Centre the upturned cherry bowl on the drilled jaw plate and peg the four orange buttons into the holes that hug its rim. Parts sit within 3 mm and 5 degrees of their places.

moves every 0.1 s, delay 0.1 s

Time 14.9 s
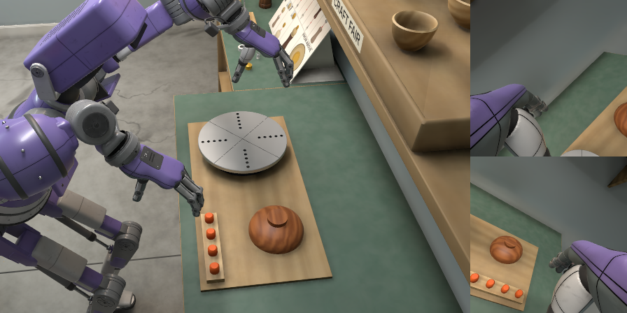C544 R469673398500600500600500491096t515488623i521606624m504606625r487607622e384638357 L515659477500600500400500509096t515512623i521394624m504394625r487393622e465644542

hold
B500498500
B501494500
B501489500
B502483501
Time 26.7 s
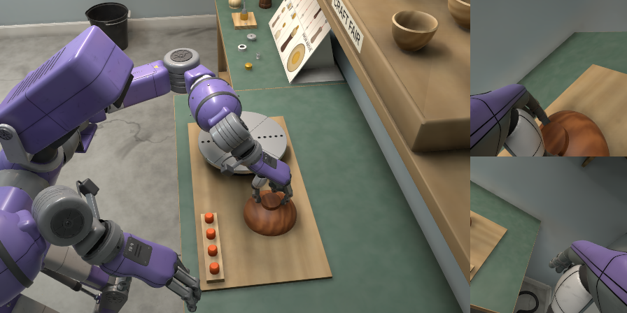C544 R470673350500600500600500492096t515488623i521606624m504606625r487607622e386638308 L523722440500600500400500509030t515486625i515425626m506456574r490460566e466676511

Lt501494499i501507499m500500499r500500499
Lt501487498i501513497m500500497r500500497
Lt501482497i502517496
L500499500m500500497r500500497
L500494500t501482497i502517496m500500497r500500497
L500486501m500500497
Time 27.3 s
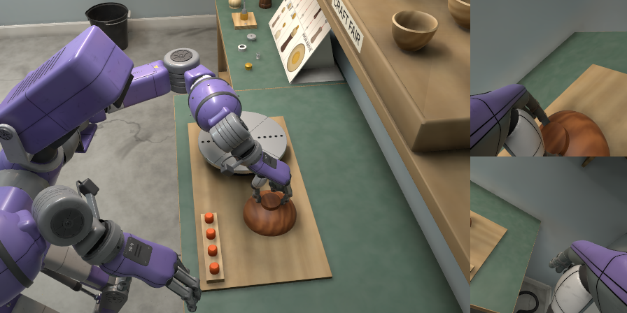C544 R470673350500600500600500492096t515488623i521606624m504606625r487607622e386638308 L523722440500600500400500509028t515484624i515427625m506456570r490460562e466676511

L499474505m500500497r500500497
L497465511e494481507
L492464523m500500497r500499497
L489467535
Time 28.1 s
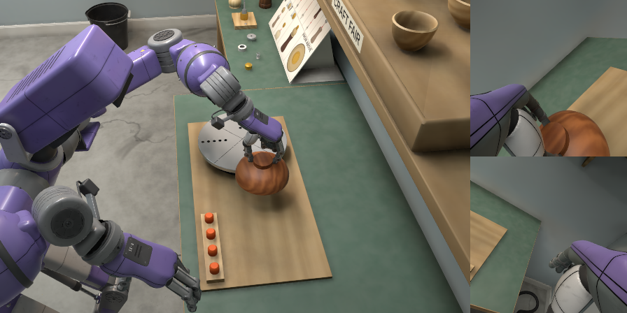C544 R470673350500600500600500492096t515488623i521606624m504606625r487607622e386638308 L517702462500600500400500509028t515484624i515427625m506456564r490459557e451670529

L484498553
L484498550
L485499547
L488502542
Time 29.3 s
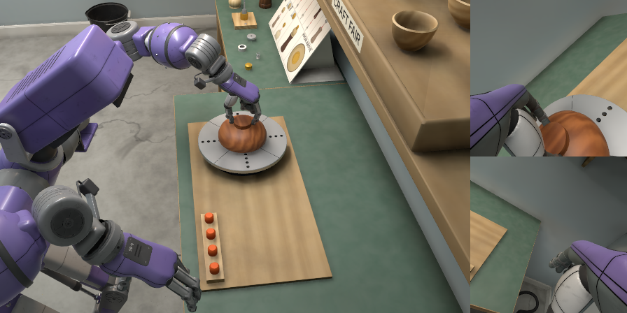C544 R470673350500600500600500492096t515488623i521606624m504606625r487607622e386638308 L506707497500600500400500509028t515484624i515427625m506455563r490457556e424676545

L500500500
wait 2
L500501500
L500503500
L500505501
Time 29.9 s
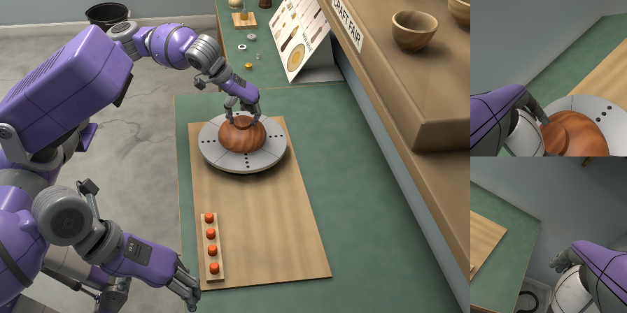C544 R470673350500600500600500492096t515488623i521606624m504606625r487607622e386638308 L506707497500600500400500509028t515484624i515427625m506455563r490457556e424676545

L500504501
L500503500
hold
L500501500
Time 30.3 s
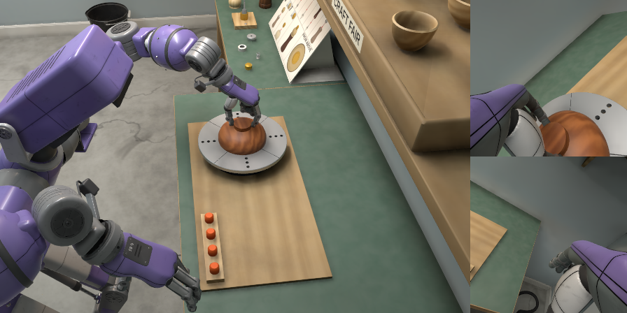C544 R470673350500600500600500492096t515488623i521606624m504606625r487607622e386638308 L506709498500600500400500509028t515484624i515427625m506455563r490457556e423676545

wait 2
L500500500t501491499i501509498
Lt500501500i500501500
L501499500i500499500
L501498500t500501500i500499500
L500495500t500501500i500498500
L499492500t500502500i500497500
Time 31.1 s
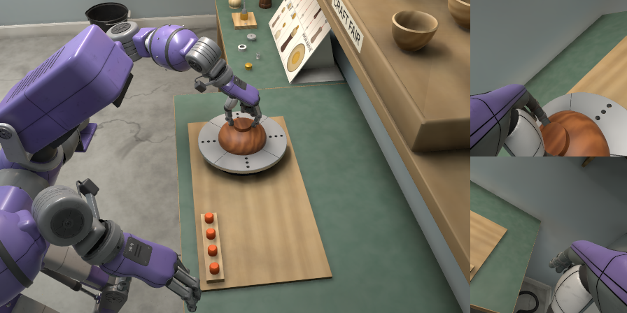C544 R470673350500600500600500492096t515488623i521606624m504606625r487607622e386638308 L506709498500600500400500509032t515487624i515425625m506455563r490457556e423676545

L499486498t500503500
L498482493t500501500i500497500m500501503r500501502
Re500500501 L493484477t500499500i500497500m500501507r500501505e511492496
L488492462m500502507r500501505
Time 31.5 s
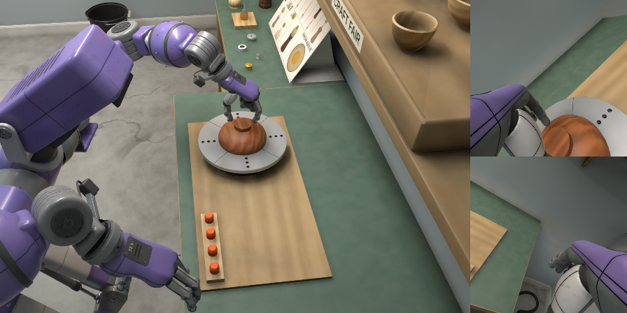C544 R470673350500600500600500492096t515488623i521606624m504606625r487607622e386638308 L505703496500600500400500509035t515489624i515422625m506456565r490457557e426674544

L485499453m500500506r500501505
L484506448m500500505r500501505
L483509446r500501504
L483510446r500501503e534494480
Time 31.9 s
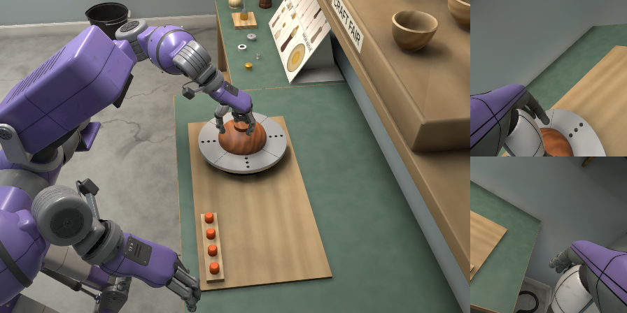C544 R470673350500600500600500492096t515488623i521606624m504606625r487607622e386638308 L500702479500600500400500509034t515487624i515420625m506457572r490459563e433672541

L483510448e535492477
L483510448e538491470
L483510447e540493466
L484511449e539494461
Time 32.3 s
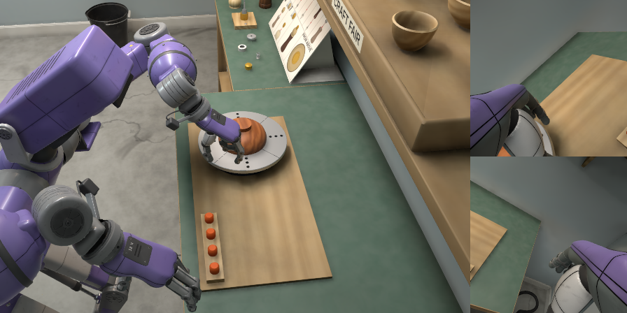C544 R470673350500600500600500492096t515488623i521606624m504606625r487607622e386638308 L492707454500600500400500509034t515487624i515420625m506457574r490460566e452669527

L486512454
L488514461
L491517472
L494517481
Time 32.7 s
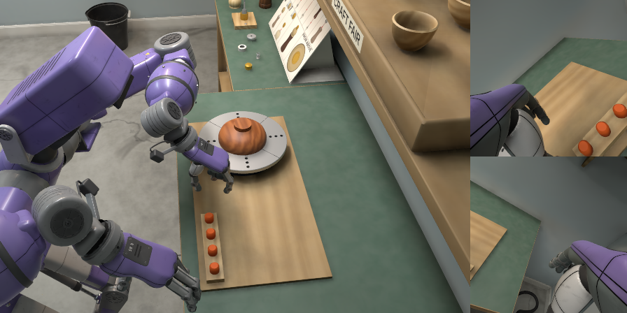C544 R470673350500600500600500492096t515488623i521606624m504606625r487607622e386638308 L487711437500600500400500509034t515487624i515420625m506457574r490460566e463668516

L497515490
L498511496
L499506500
hold
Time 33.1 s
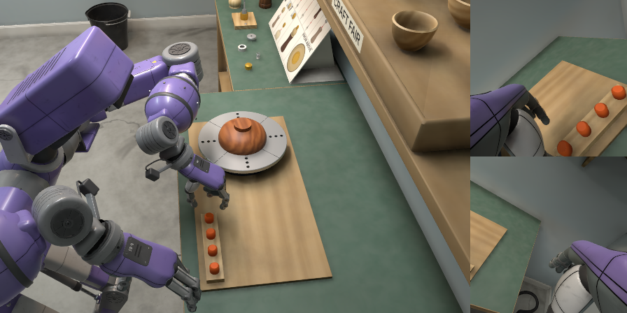C544 R470673350500600500600500492096t515488623i521606624m504606625r487607622e386638308 L485718432500600500400500509034t515487624i515420625m506457574r490460566e467671510

hold
hold
L501505500t500495500i500505500
L501511500
L501514501t500495500i500505500
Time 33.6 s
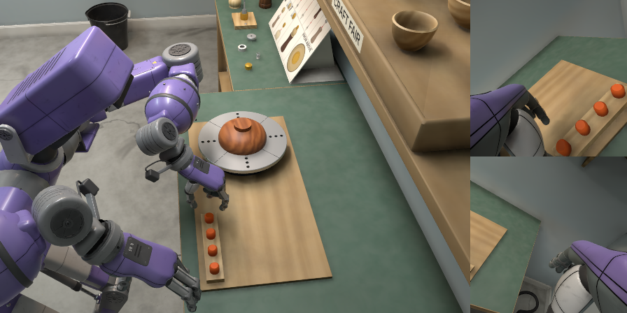C544 R470673350500600500600500492096t515488623i521606624m504606625r487607622e386638308 L485719432500600500400500509031t515485624i515423625m506457574r490460566e467673510

L500513501t500496500i500505500
L500512500t500496500
L500510500t500496500i500504500e500503501
L501509501t500496500i500504500e499502502
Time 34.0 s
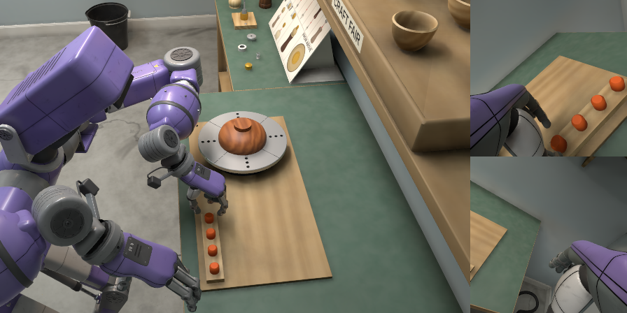C544 R470673350500600500600500492096t515488623i521606624m504606625r487607622e386638308 L485725432500600500400500509023t515480624i515428625m506457574r490460566e467676510

L501508501t500496500i500504500e499502501
L500507500t500496500i500504500
L500506500t500496500i500504500
Lt500496500i500504500
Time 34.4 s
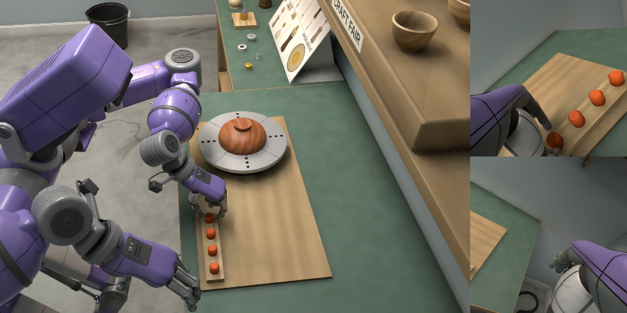C544 R470673350500600500600500492096t515488623i521606624m504606625r487607622e386637308 L486728433500600500400500509016t515475624i515433625m506457574r490460566e467677511

L500501500t500496500i500505500
Lt500496500i500505500
Lt500496500i501505500
Lt500498499i500502499
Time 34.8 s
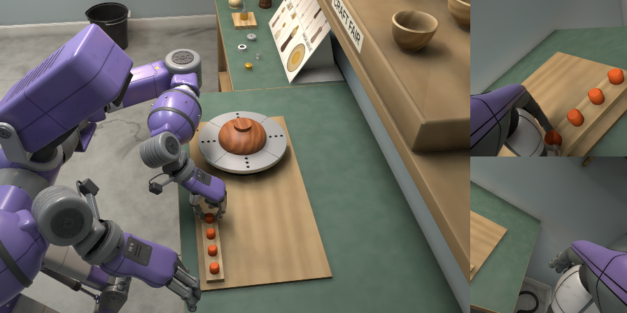C544 R470673350500600500600500492096t515488623i521606624m504606625r487607622e386637308 L486728433500600500400500509010t515472624i515437626m506457574r490460566e467677511

L500499500t500493498i501507498m500500499r500500499
L500493500t501487497i502512496m500500497r500500497
L500486501t501486496i502513495
L501475507t501486496i502514495m500500497r500500497
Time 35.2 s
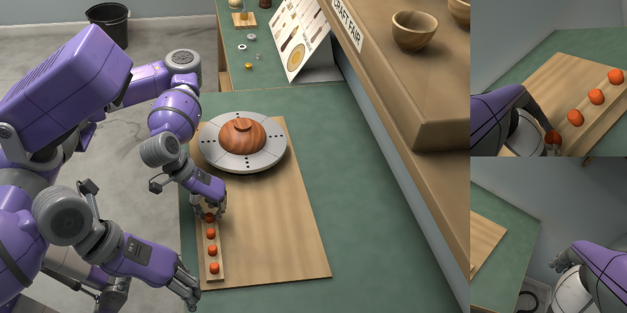C544 R470673350500600500600500492096t515488623i521606624m504606625r487607622e386637308 L486727433500600500400500509009t515471624i516438625m506456573r490460565e467676511

L503468515m500500497r500500497
L506468528500499500500m500500497
L509471540500498500500m500500497r500500497
Re500500501 L510477548500497500500e464493541
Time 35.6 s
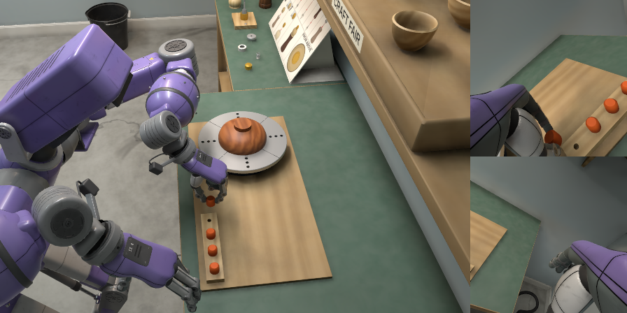C544 R470673350500600500600500492096t515488623i521606624m504606625r487607622e386637308 L487714441500600500400500508008t515470624i515439625m507456569r490460560e459670521

L511482551500497500500t502486496m500500497r500499497e460497538
L511485552500496500500e459500534
L510486551500496500500m500500497r500499498
L511485552501497500500
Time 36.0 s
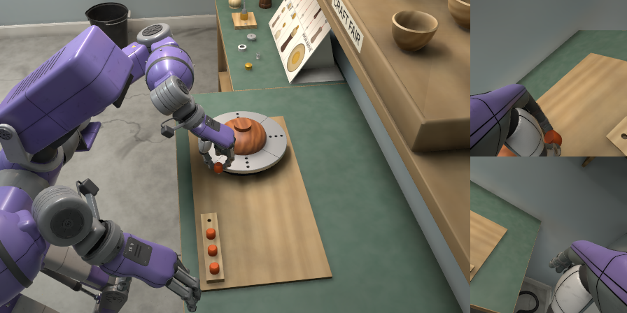C544 R470673350500600500600500492096t515488623i521606624m504606625r487607622e385638308 L492707462500600499400500503008t515470624i515439625m507456565r490459557e442670536

L511485552501497500500
L511486552500497500500i502513496m500499499r500498499
L511487551500497500500
L511487552501497500500
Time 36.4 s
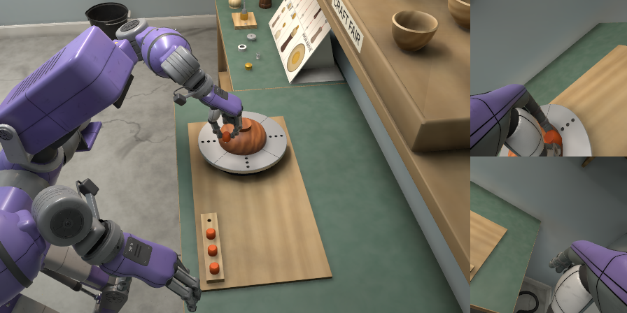C544 R470673350500600500600500492096t515488623i521606624m504606625r487607622e385638308 L496701484500600500400500499008t515470624i515438625m507456563r490457556e427673544

L511489553501496500500
L510497551500496500500
L511505551500497500500
L509517543500498500500
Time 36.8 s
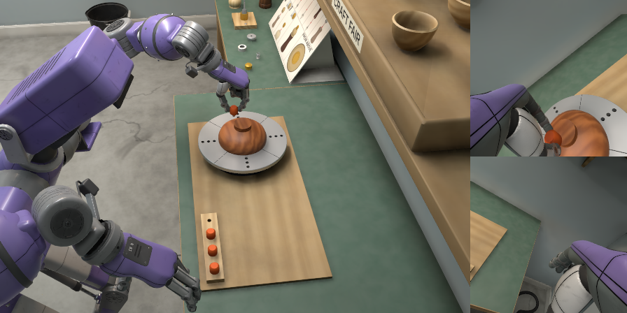C544 R470673350500600500600500492096t515488623i521606624m504606625r487607622e385638308 L501698505500600500400500494008t515470624i515438625m507455563r490456556e418675547

L507527531501498500500
L504532519
L502529509
L500522503
